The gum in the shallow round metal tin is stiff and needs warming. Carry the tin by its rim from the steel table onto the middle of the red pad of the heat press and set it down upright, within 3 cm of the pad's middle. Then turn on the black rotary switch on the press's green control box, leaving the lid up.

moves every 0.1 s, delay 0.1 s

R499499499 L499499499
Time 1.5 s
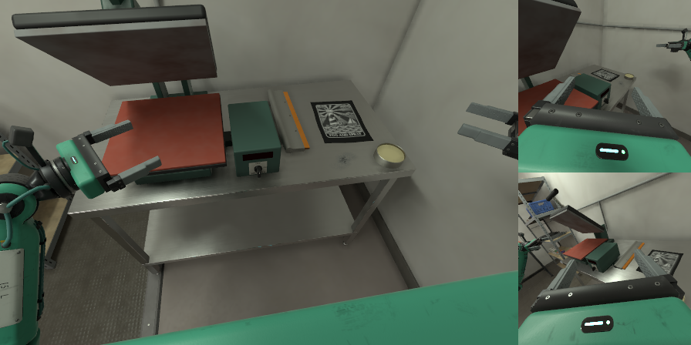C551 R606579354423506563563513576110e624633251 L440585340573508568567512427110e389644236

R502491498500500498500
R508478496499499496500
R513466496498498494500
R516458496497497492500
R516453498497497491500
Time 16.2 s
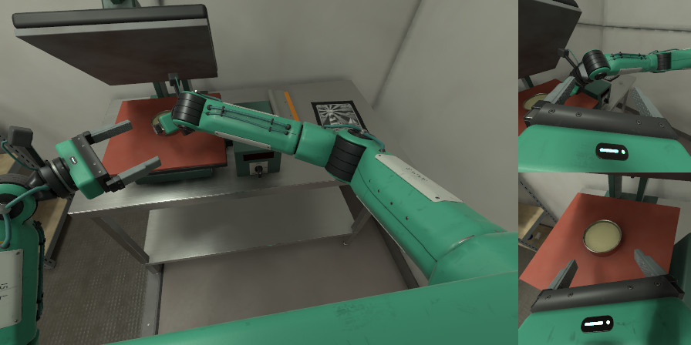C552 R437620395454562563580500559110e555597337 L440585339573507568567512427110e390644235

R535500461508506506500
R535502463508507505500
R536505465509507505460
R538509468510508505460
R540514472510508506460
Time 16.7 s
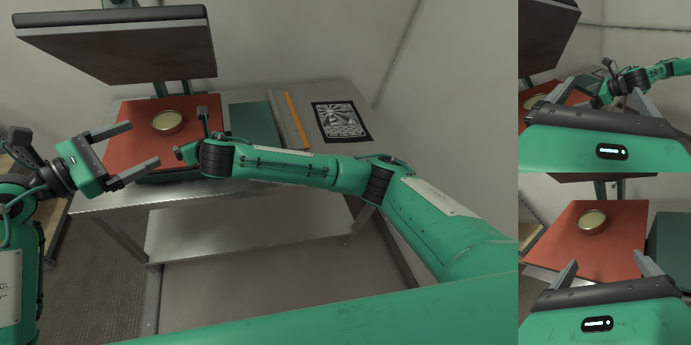C552 R457622375457546578587500549085e574612328 L440585339573507568567512427110e390644235

R541520478511509506468
R541525482511509505500
R539528487511509504500
R538531491512509504500
R537533495512509504500
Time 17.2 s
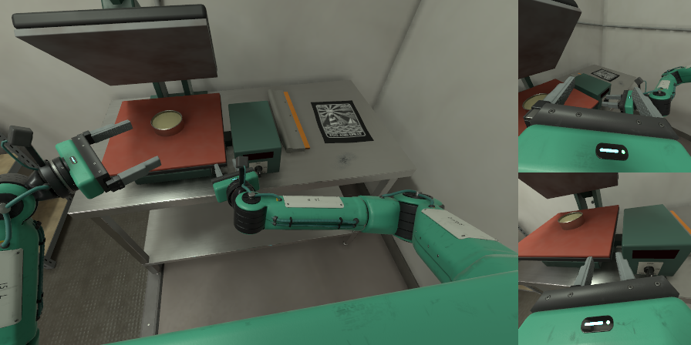C552 R479635365467525591594500534042e590625313 L440585339573508568567512427110e389644235

R536535498511508503500
R534536501511508502500
R532535503510508502500
R524527503508506502500
R517519502505504501500
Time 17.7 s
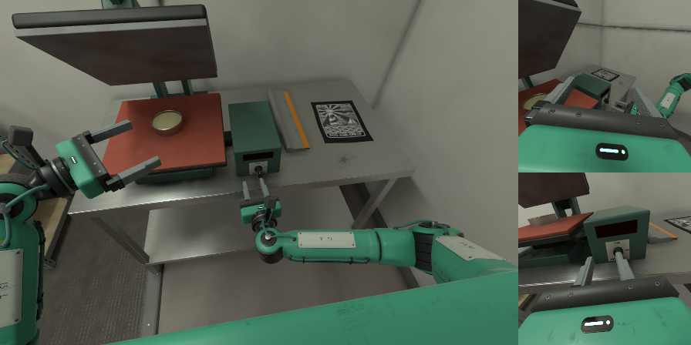C551 R497655366481504598598500519042e597632301 L440585339573508568567512427110e389644236

R509510501503502500500
R503502500501501500500
hold
hold
hold
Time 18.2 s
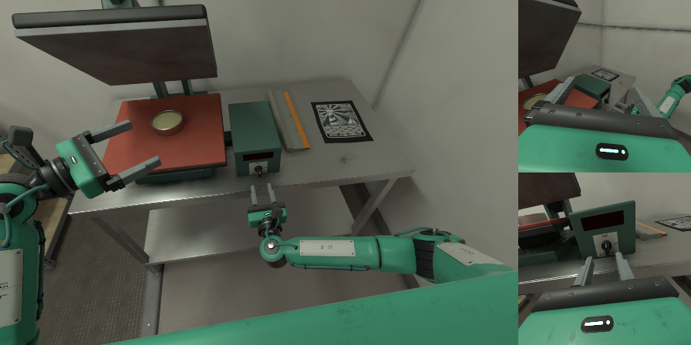C551 R500658367484500599599500516042e597633300 L440585339573508568567512427110e389644236

hold
R500500500
R499500500
hold
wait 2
R501499509
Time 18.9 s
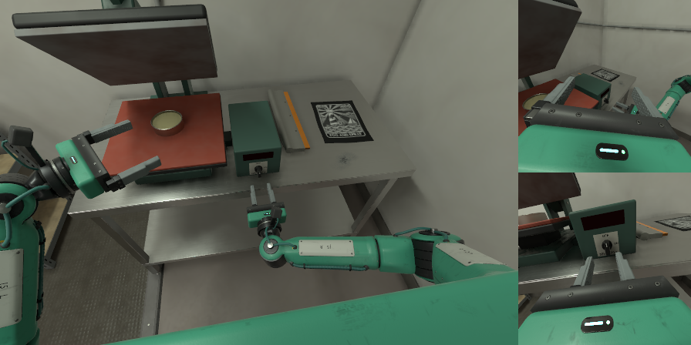C551 R500659367484500599599500516042e597633300 L440585339573508568567512427110e389644236

R501500519
R500500523e494494511
R500499522e494495511
R499499518500500500500e494497508
R499499515e494498507 L501499498
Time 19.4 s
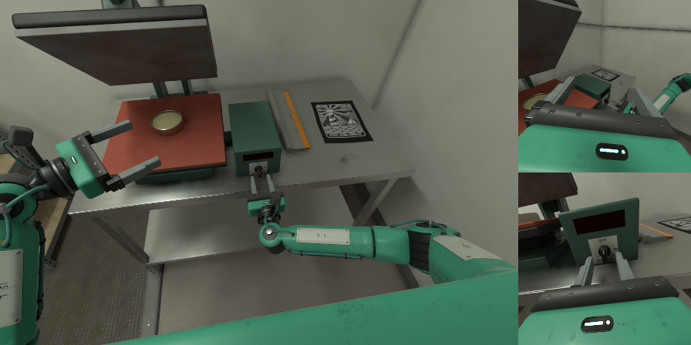C552 R500659378484500599599500516042e595630304 L440585339573508568567512427110e390644235

R498499512e494498506
R498499510e495498505
R500499506
hold
hold
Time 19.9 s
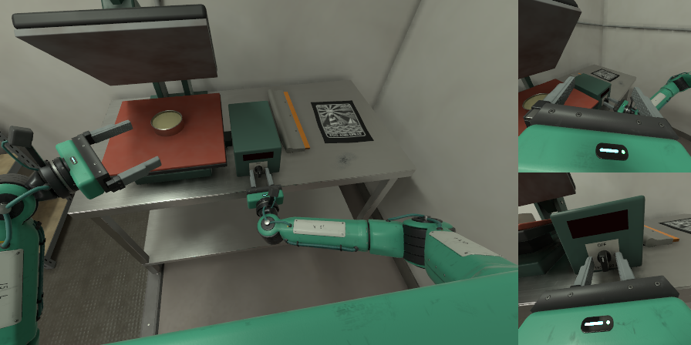C552 R499659383484500599599500516042e593630306 L440585339573508568567512427110e390644235

R501499499500500500460
R500499499500500500460
R500499499500500500460
hold
hold
hold
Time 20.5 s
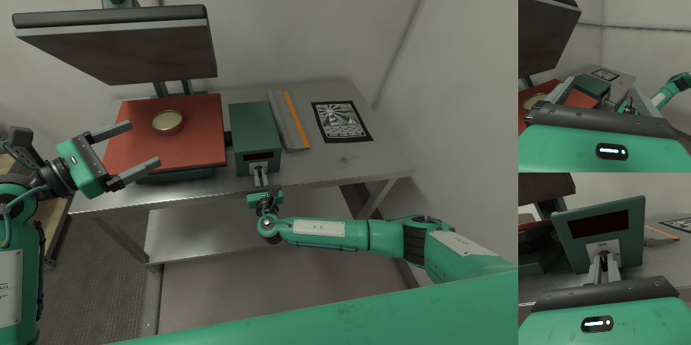C552 R499659383484500599599501516012e593630306 L440585339573508568567512427110e390644235

R501499499500500502500
R501499499498500513500
R501499499496500526500
R501499499494500538500
R501499499493500547500e499510487
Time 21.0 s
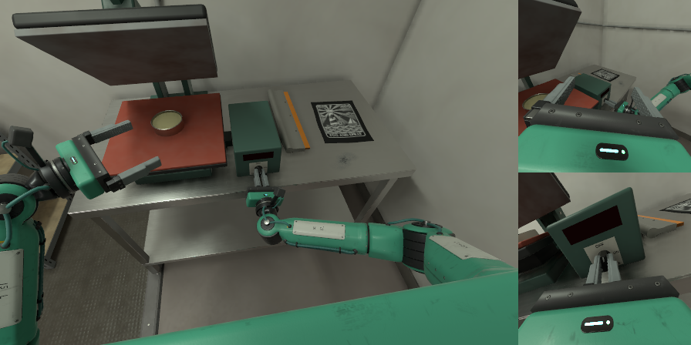C551 R499659383484500599588545514012e593633302 L440585339573508568567512427110e390644235

R501499499492500550500
R501499499492500551500
R501499499492500551500e497511485
R501499499492500549500
R501499499494500537500
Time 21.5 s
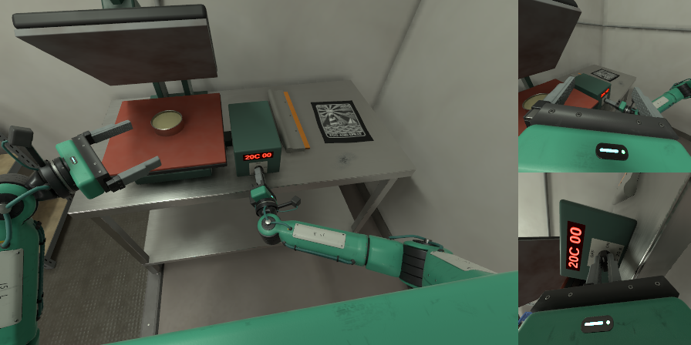C551 R499659383484500599516599503012e591639294 L440585339573508568567512427110e390644235

R501499499496500526500
R501499499498500513500
R501499499499500504520
hold
hold
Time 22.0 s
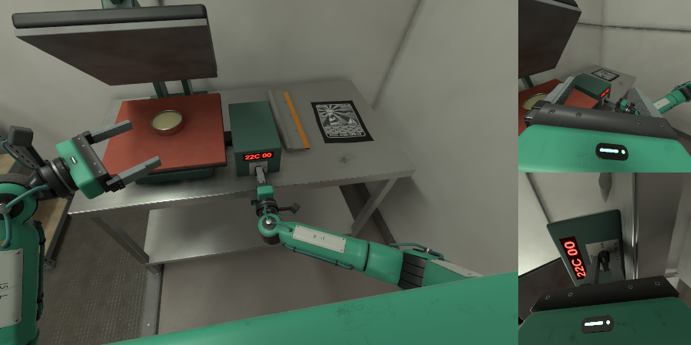C552 R499659383484500599499600500032e591640291 L440585339573508568567512427110e390644235

hold
R501499497
R503499486
R505499473e510501490
R506497462e513502485
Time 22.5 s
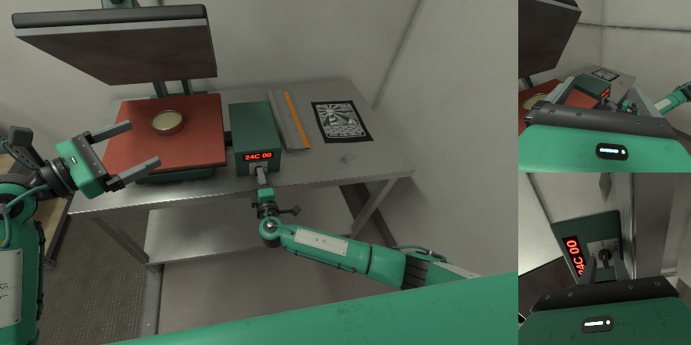C552 R500659377484501599499600499032e593641289 L440585339573508568567512427110e390644235

R507494457e514503481 L501499499
R507490455e515503479
R507486455501500500540e515502480
R506487464501500501540e511501484
R505490475501501501540e507501489
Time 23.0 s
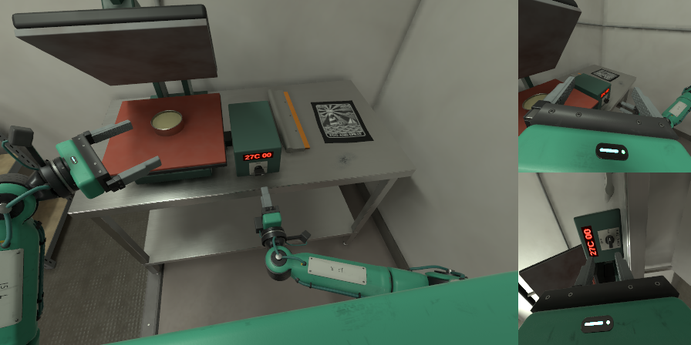C551 R503654354484500599499600499061e602642278 L440585340573508568567512427110e389644236

R502494488501501500540
R500498496500500500532
hold
hold
hold
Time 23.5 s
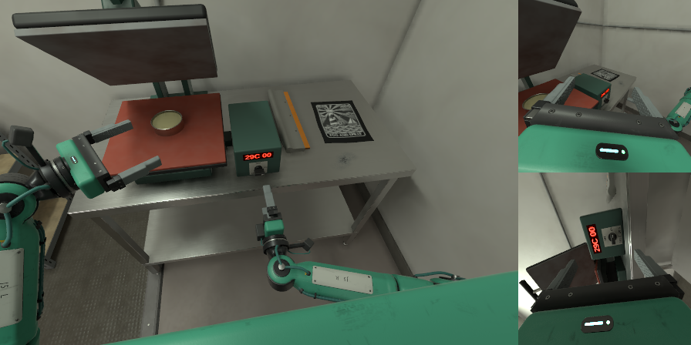C551 R504652351484500599499600500109e603642277 L440585340573508568567512427110e390644236

hold
hold
hold
hold
hold
